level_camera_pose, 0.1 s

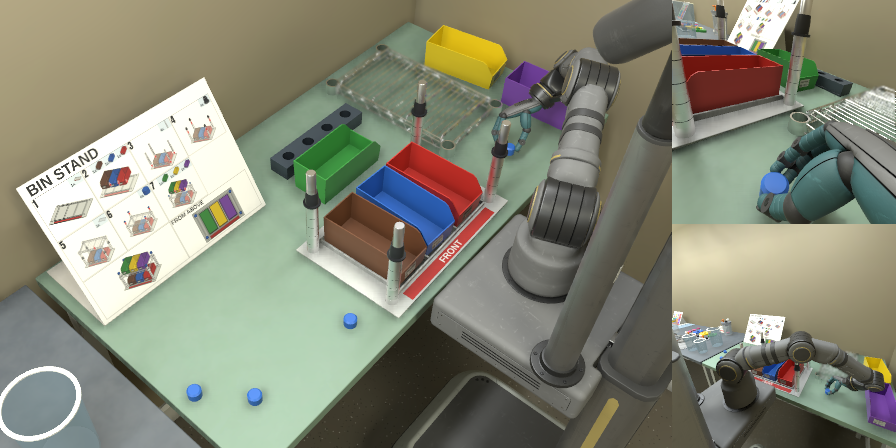R 402 1110 1242, -12 81 -58, -98 -1 19, 20, tips 13 21 105, 18 54 106, 3 54 105. Base. Camera 1146, 1 74 67, 100 -1 0
R600777561488581442402499519020t500500500i500500500m500500500 B500500500

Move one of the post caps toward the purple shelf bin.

R600778560488581442402499519005t501510498i499493498m500497499
